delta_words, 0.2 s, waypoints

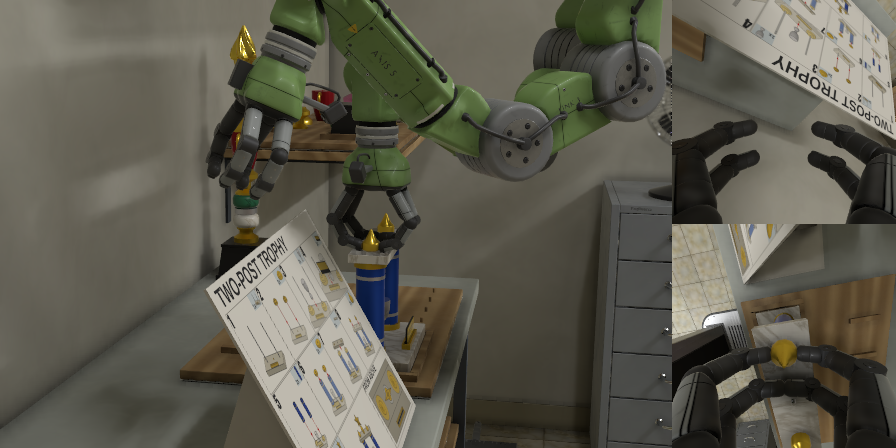R 57 323 1445, 0 100 -1, -94 0 34, 20, tips 18 -18 131, 18 19 131, -18 6 125, -18 -6 125. L -116 187 1163, -38 92 -12, 31 1 -95, 54, tips 18 35 134, 18 -35 134, -18 -34 134, -18 35 134. Base. Camera 1270, 0 19 98, 100 0 0

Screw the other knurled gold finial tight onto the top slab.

R right 0 tipaway 0 close 13t500499500i500500501m500501500r500499500 L right 0 open 1t500500500i500500500m500500500r500500500 B500500500
